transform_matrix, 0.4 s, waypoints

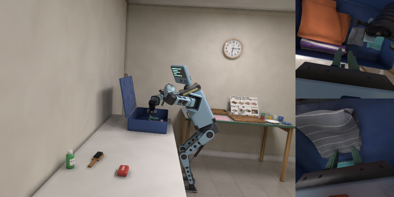R 512 65 22, 0 -14 -99, 100 2 0, 39. L 388 196 240, 33 1 -94, 2 -100 0, 20. Base. Camera 271 2495 662, 12 -98 -16, -99 -13 6
right matrix: -0.018 1.000 0.003 0.512 0.991 0.018 -0.136 0.065 -0.136 0.000 -0.991 0.022; gripper: 0.039
left matrix: 0.942 0.017 0.334 0.388 0.015 -1.000 0.007 0.196 0.334 -0.001 -0.942 0.240; gripper: 0.020
base: 0.000 0.000 0.000

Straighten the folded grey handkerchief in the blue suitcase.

right matrix: -0.018 1.000 0.001 0.512 0.990 0.017 -0.140 0.064 -0.140 -0.002 -0.990 0.025
left matrix: 0.942 0.017 0.334 0.389 0.016 -1.000 0.007 0.197 0.334 -0.001 -0.943 0.240
